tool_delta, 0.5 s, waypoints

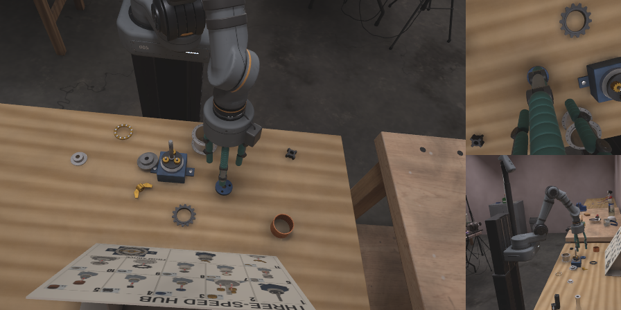R 61 703 391, 4 99 -10, -90 0 -44, 68. Base. Camera 795, 10 85 52, 99 -12 0

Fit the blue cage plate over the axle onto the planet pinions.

R510496549501488489500
